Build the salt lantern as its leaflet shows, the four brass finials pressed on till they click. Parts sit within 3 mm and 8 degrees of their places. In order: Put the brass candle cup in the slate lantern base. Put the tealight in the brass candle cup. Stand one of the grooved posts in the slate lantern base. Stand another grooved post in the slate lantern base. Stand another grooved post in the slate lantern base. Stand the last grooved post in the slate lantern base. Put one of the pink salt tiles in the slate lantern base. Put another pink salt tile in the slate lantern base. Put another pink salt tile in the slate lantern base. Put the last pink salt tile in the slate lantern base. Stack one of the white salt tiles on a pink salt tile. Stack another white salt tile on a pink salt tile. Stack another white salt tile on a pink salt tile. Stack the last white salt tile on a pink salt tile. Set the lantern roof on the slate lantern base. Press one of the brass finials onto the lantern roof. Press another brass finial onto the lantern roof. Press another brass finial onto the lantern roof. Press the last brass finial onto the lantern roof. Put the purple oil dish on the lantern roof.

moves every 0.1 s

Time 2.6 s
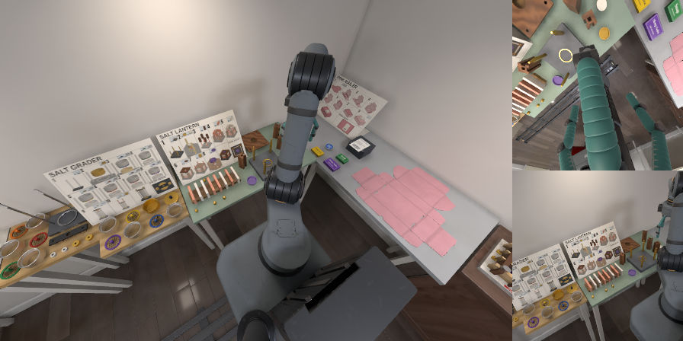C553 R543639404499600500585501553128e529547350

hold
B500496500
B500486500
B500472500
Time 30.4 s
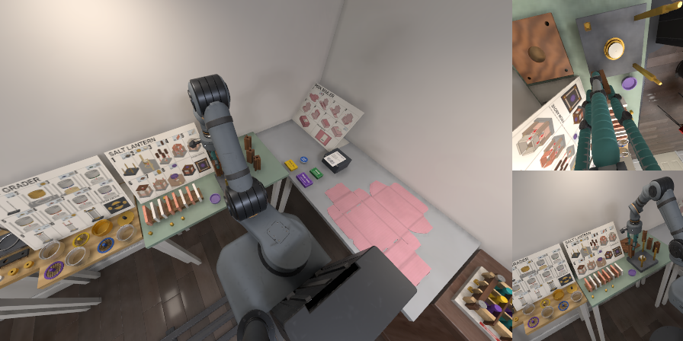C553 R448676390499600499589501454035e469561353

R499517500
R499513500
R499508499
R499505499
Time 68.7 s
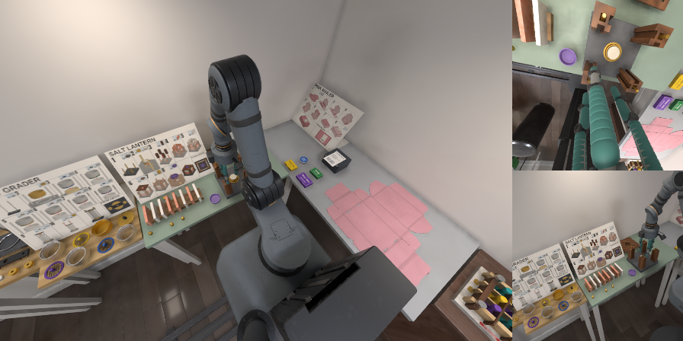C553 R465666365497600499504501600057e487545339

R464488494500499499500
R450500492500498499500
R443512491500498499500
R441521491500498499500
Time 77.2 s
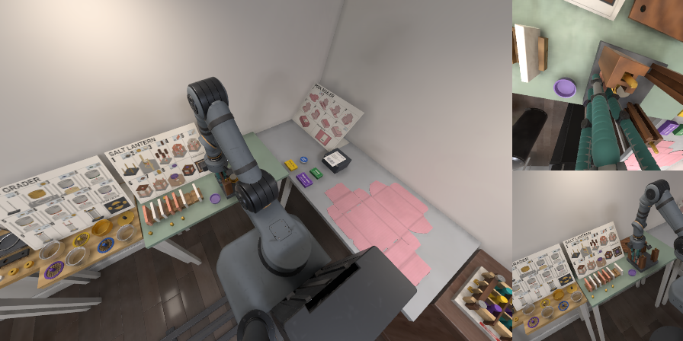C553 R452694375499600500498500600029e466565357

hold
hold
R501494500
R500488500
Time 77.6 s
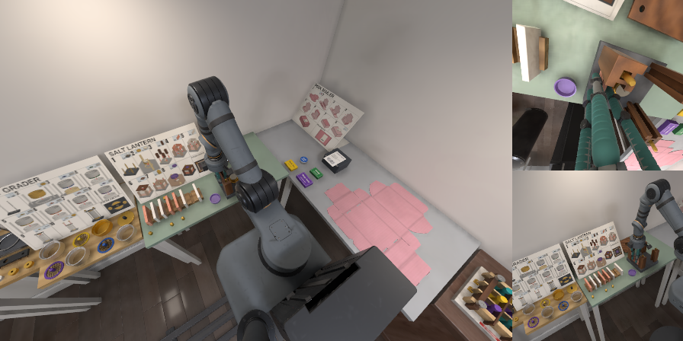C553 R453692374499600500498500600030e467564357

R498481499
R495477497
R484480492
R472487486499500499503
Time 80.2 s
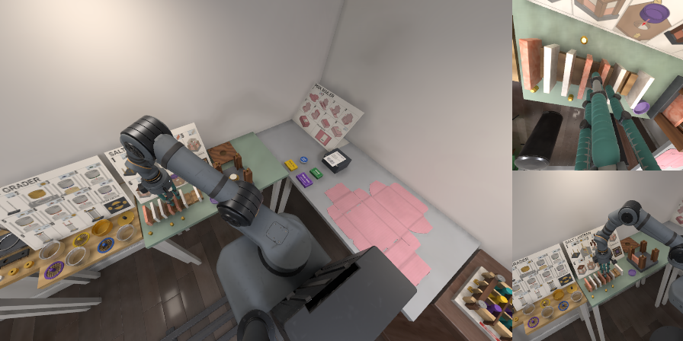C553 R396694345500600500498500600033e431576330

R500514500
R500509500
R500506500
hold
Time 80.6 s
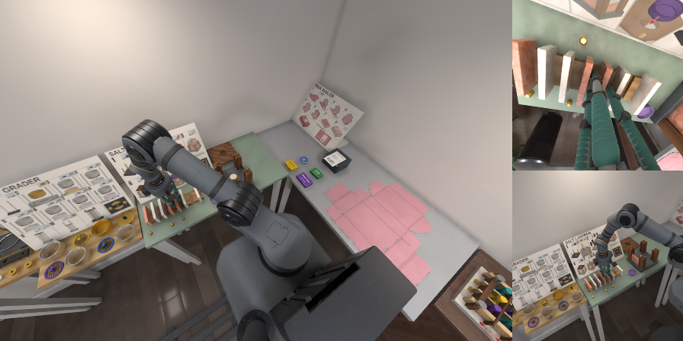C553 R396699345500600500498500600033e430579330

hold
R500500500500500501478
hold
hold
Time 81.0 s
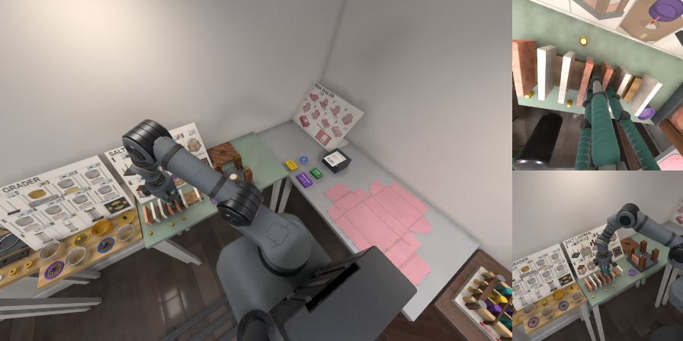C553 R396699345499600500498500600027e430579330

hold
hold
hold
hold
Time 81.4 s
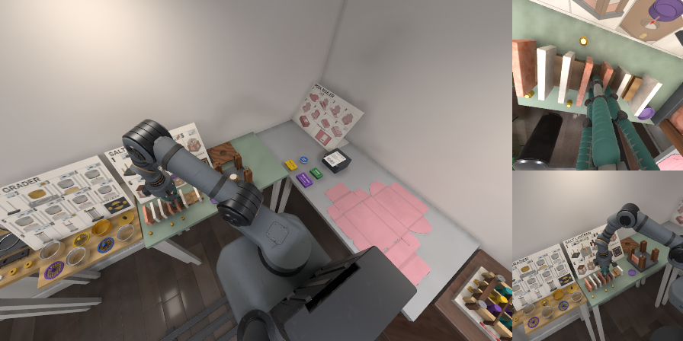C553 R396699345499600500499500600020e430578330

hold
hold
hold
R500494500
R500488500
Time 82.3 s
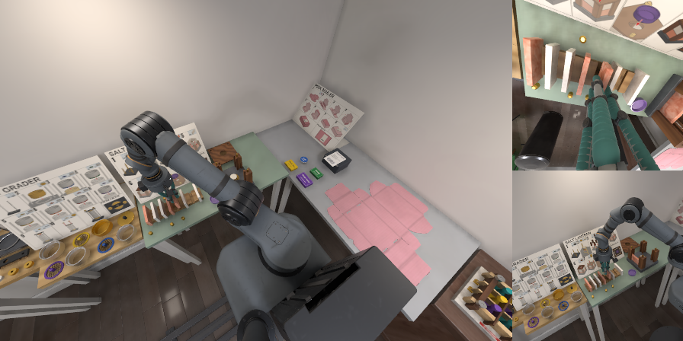C553 R398688346499600500498500600020e436570329

R533459517
R541462521
R545466523499500498500
R547469525
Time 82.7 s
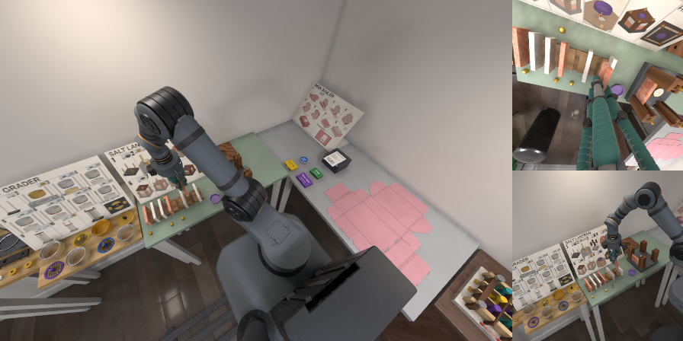C553 R413671355498600500498500600020e452557332

R549472526
R551475526
R552477526
R552479527
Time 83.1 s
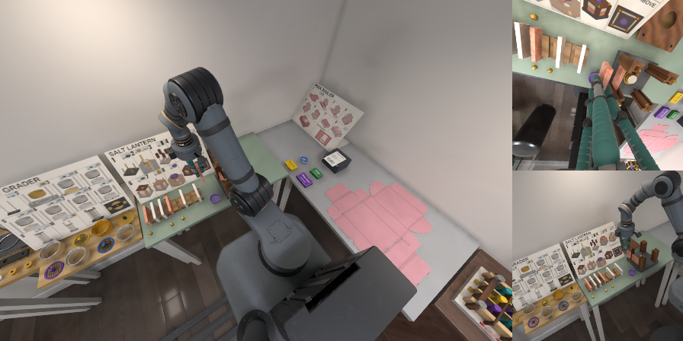C553 R434660366499600500498500600020e470549335

R552482527
R552484527
R553488527
R551492527
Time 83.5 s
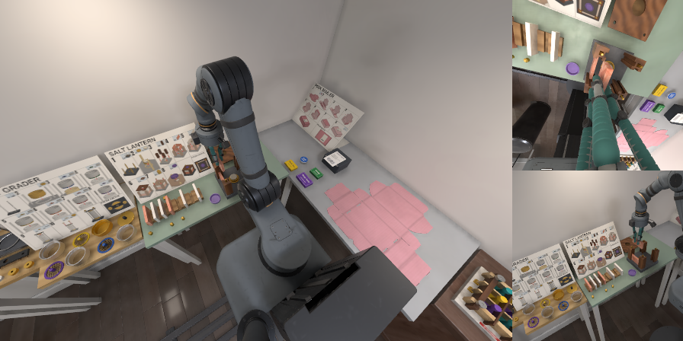C553 R456653378499600499498501600020e486546339

R547497525500500499500
R541502522
R533509517
R525514513
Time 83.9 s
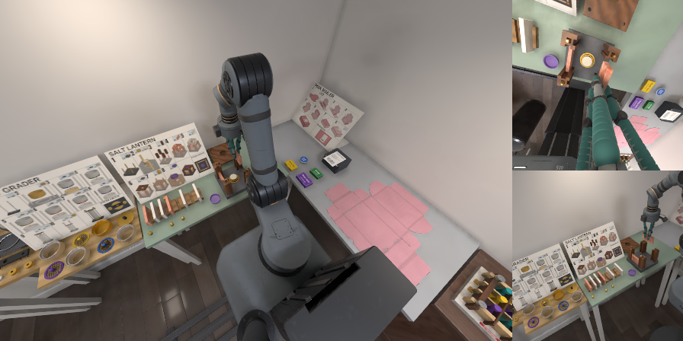C553 R474654388499600499498501600020e495546344

R516517508
R507517504
R502513501
R500508500
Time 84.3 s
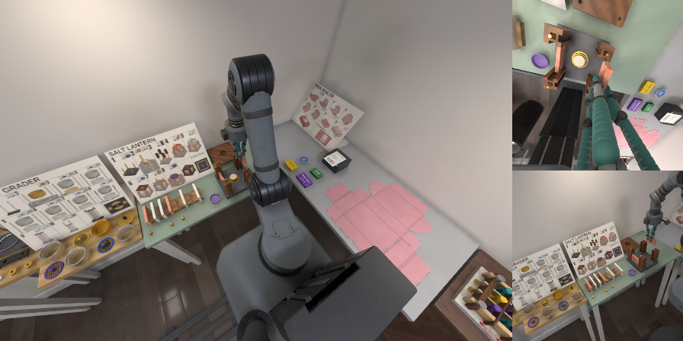C553 R478661390500600499498501600020e496548349

R500503500
hold
hold
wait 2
R500503500
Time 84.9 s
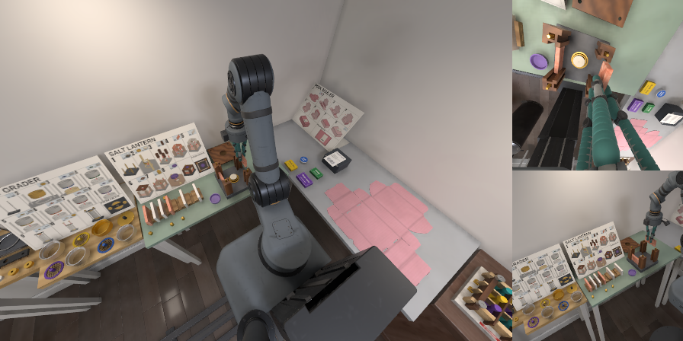C553 R478662390500600500498500600020e496548350

R500507500
R500511501
R499513501
R499512500
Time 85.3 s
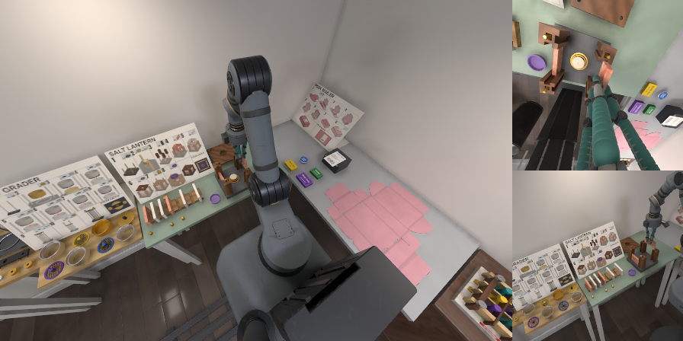C553 R478666390500600499498501600020e494550352

R500511499
R500513500
R500518500
R500525500
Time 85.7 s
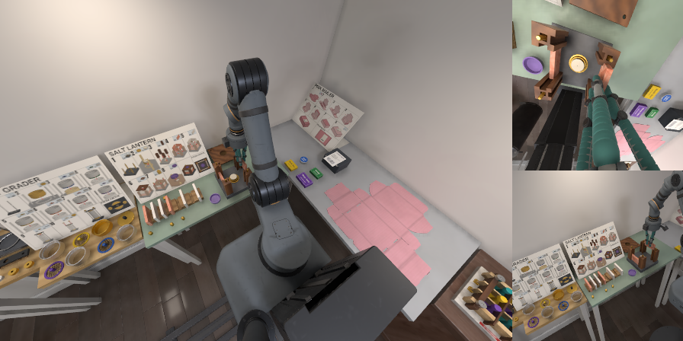C553 R478672390500600499498501600020e493553356

R499529500
R499529500
R499527500
R499523500500499501500
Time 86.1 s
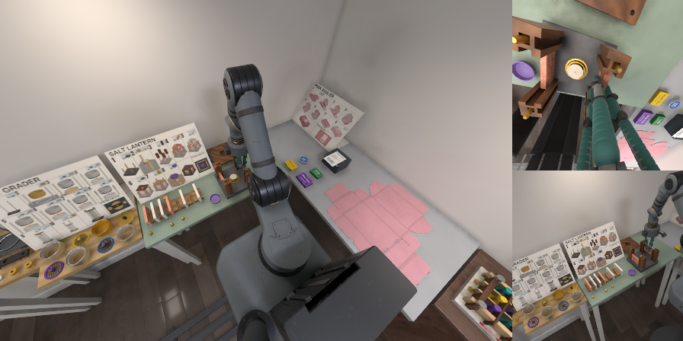C553 R478685390500600500499500600020e489559364

R499520500
R499516500
R499512499
R499508499
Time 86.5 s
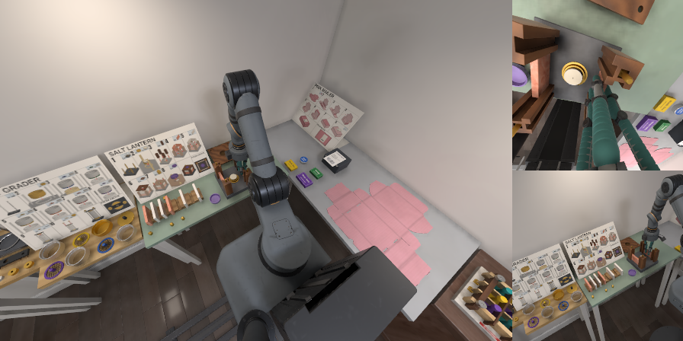C553 R478692390499600500498500600020e488564368

R499505500
hold
hold
R499503500499500500510
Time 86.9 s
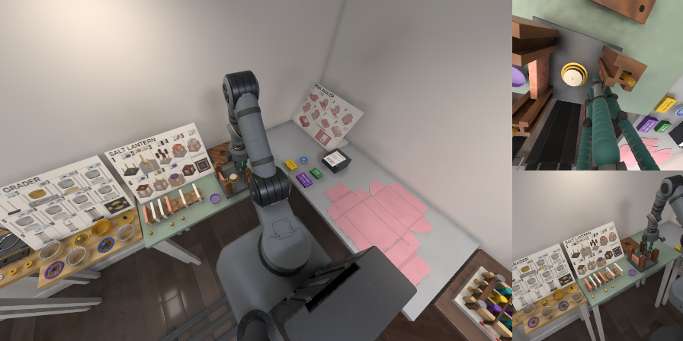C553 R478693391499600500498500600020e487565369

hold
hold
hold
R500498499
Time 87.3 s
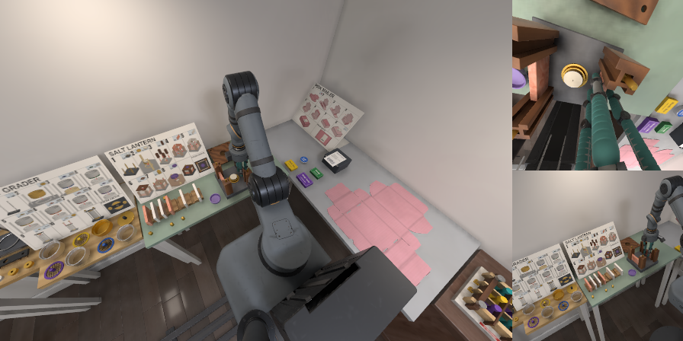C553 R478694390499600499498501600030e488565369

R500493499
R500487500
R499477499500499500500
R497467498500497500500
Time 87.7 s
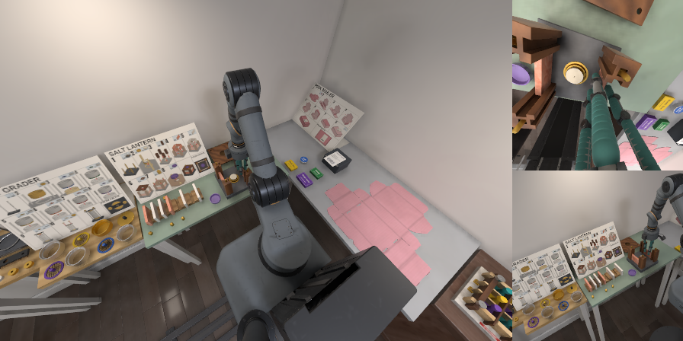C553 R478688390499600500498500600030e489561365

R487464492500494500500
R474467486500491500503
R460474479500488499500
R450482475500485499500
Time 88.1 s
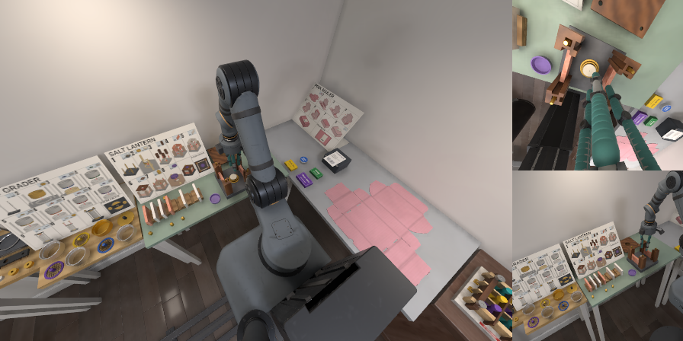C553 R468674384499600500485500599033e486553353

R445489472500483500500
R445495471499482500500
R446499471499481500500
R445503471500480500500
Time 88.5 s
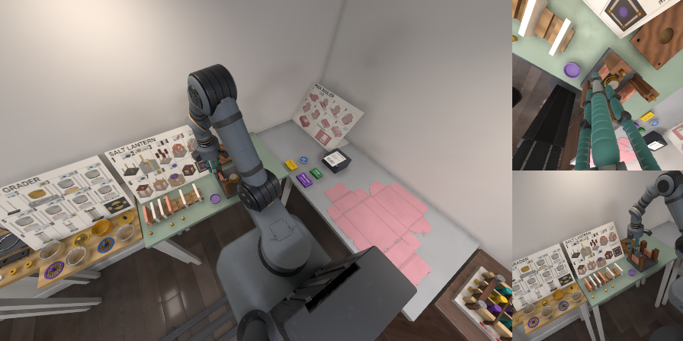C553 R445671372500600500460500591033e472553344

R445506471500480500500
R445507472500480500500
R446509472500480501500
R446511472500480501500
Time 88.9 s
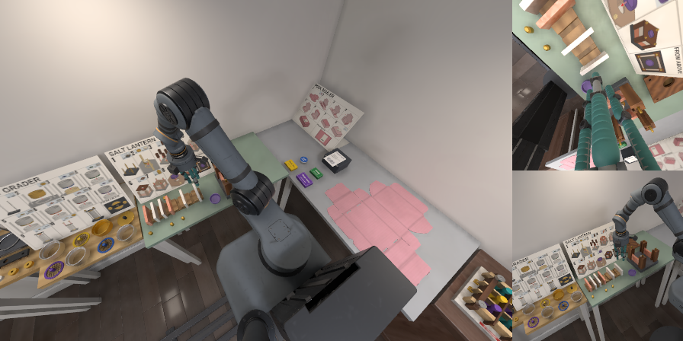C553 R422674359501600500434500575033e456558338

R447514472500482501500
R448516473500483501500
R454517476500486501500
R460517480500489501500
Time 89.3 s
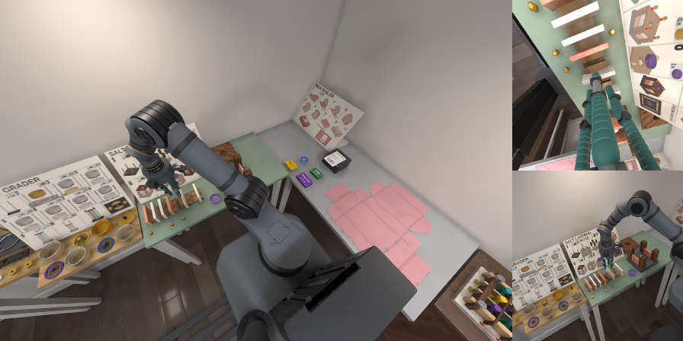C553 R400681348501600500418501557033e440567331

R469517485500492501500
R478516490500495501500
R488514495500497501500
R495510498
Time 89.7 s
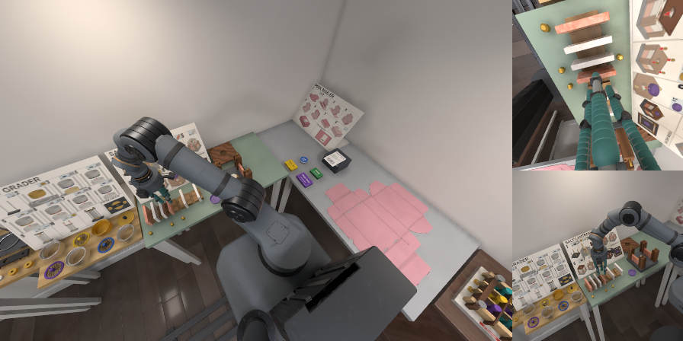C553 R390688342501600499413501549033e432575328

R499505500
R500501500
hold
hold
hold
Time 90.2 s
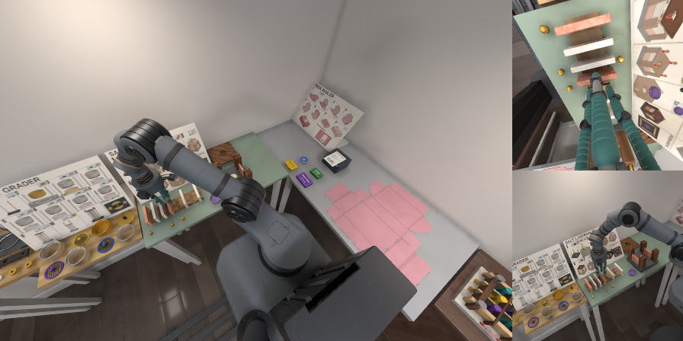C553 R390689342500600500413500549033e432576328

R500504500
R500508500
R500513499
R500516499500499501500
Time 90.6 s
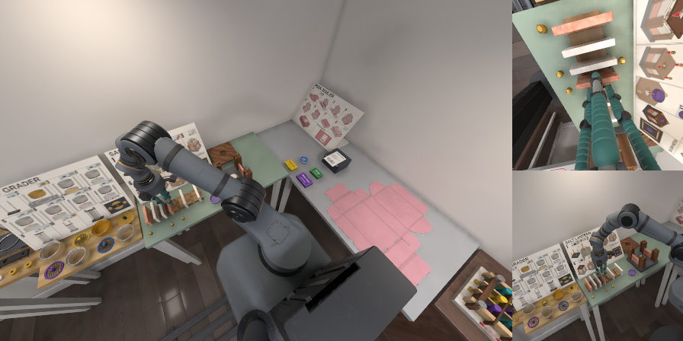C553 R390693342500600499413500549033e431578328

R500517500
R500514501
R500509500
R500505500
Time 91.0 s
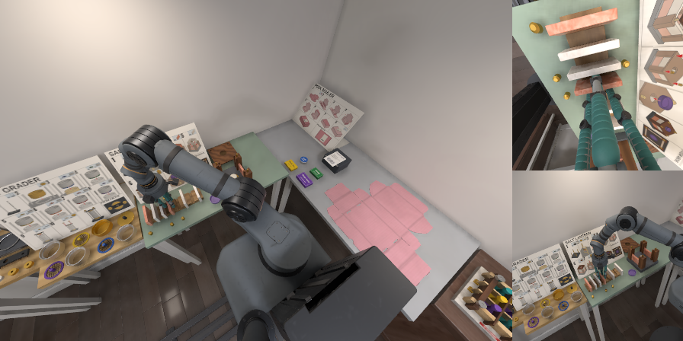C553 R390698342500600500412500548033e429581329

R500503500
R500501500
hold
R500500500500500500478
hold
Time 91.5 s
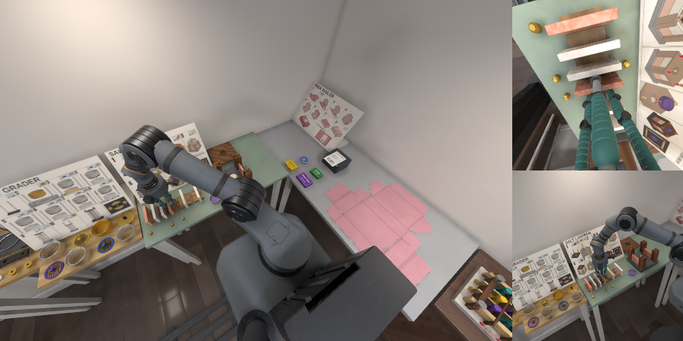C553 R390699342500600500412500548032e429582329

R500500500
hold
hold
hold
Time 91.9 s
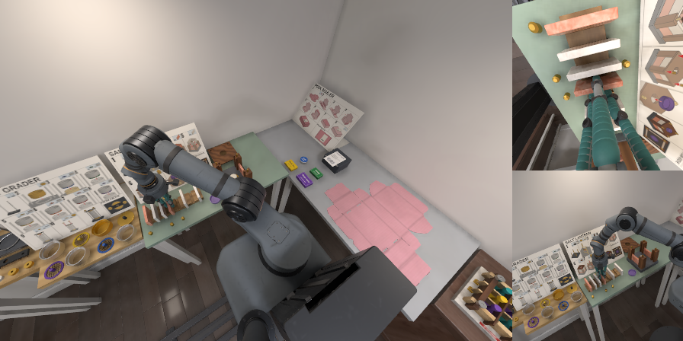C553 R390699342500600500412500548020e429582329

hold
hold
hold
hold
R500494500
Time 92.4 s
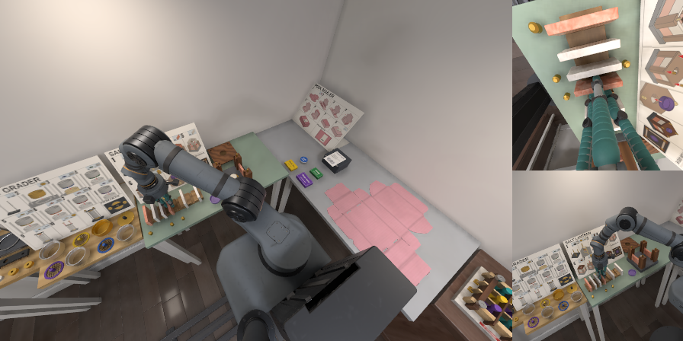C553 R390699342500600500412500548020e429582329

R500487500
R502480501500502500500
R505474503500505500500
R515467511500510500500
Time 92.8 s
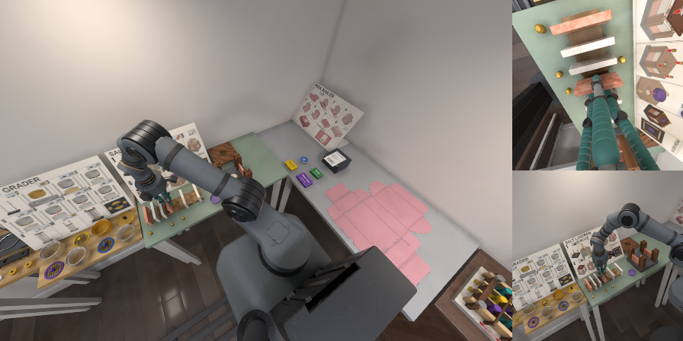C553 R391691343499600500414499551020e432576328

R526462519500516499500
R536461526499521499500
R541463530499525499500
R544467532499529499500e535473511
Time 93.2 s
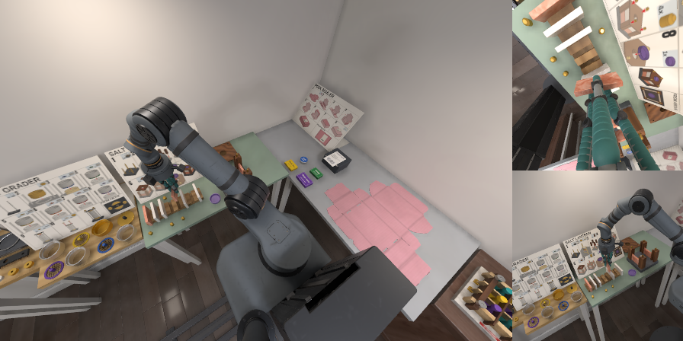C553 R404675353499600500432500574020e445563333

R545469533499532499500
R545471532500533499500
R546473534500533499500
R548475535500534499500
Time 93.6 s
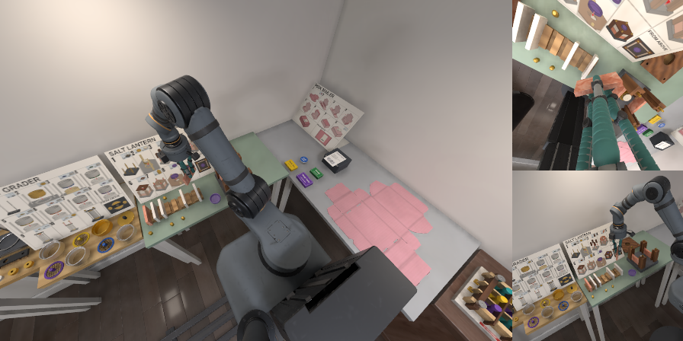C553 R423662367499600500474500596020e461554337

R548477536500533499500
R548480535500531499500
R547484535500529500500
R544490533500525500500
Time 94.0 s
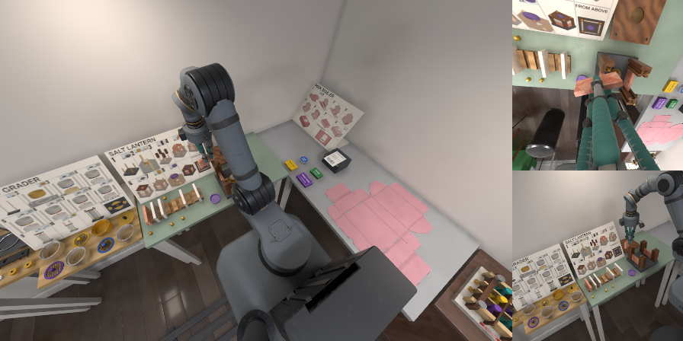C553 R443653382499600500520501598020e475550342

R540497529500520500500
R533505524500515499500
R525512519500511499500
R516517512500508500500
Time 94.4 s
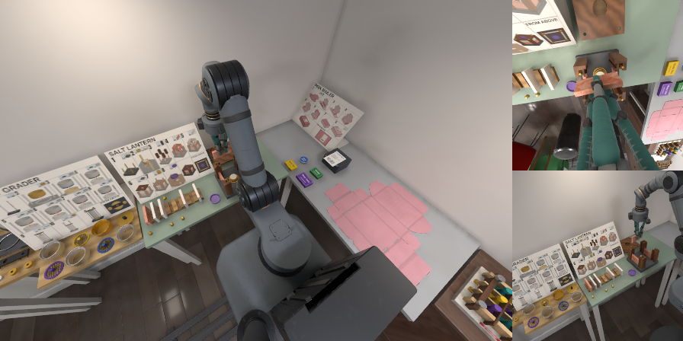C553 R457655393499600499543501590020e482551349

R507518506501505500500
R503513502501503500500
R500508500
R500503499500500500500
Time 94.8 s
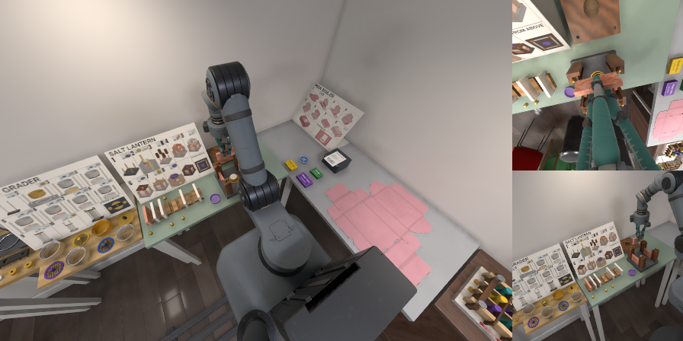C553 R459661395499600499548501588020e482553352

hold
hold
hold
hold
R500503500
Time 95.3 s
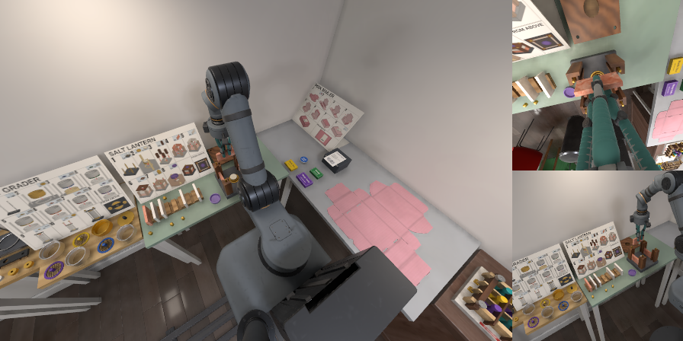C553 R459661395499600499548501588020e482553352

R500507500501499499500
R499511500
R499513500
R500512500
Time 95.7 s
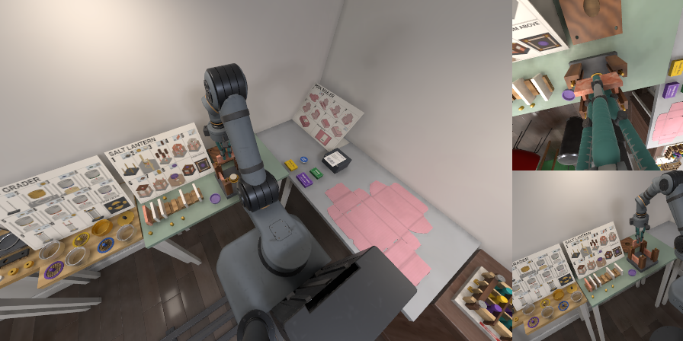C553 R459666395500600500547500588019e480555354

R500511500
R500514500
R500518500
R499524500
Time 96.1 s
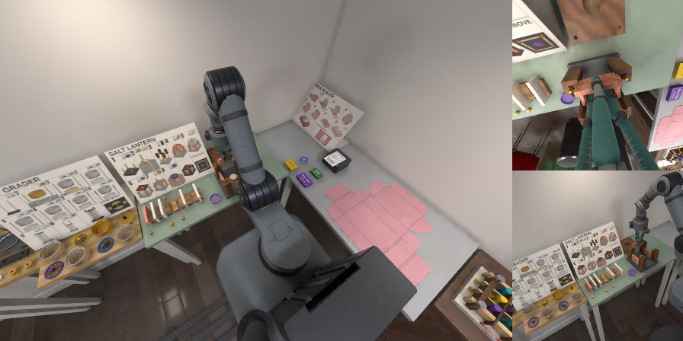C553 R459673395500600500547500588019e479557357

R499529500
R500529499
R500527499
R499523500
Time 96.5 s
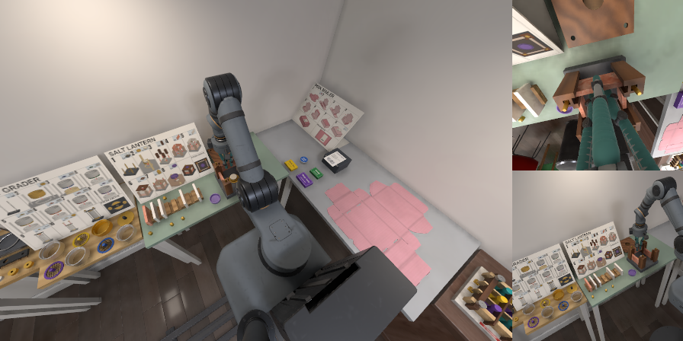C553 R459686395500600500547500588019e476564362

R499520500
R499515500
R499512500
R499508500
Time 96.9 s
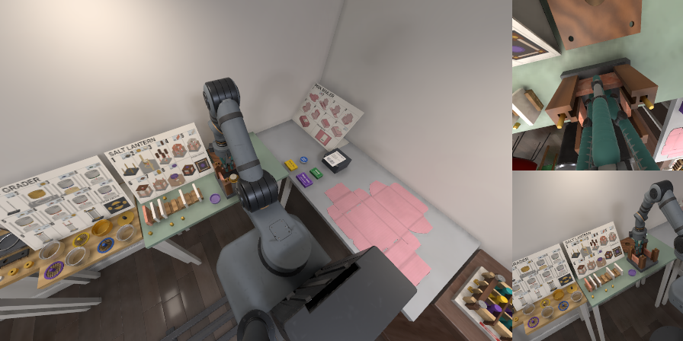C553 R459692395500600500547500588019e474568366

R499505500
hold
hold
R499502500500500500510
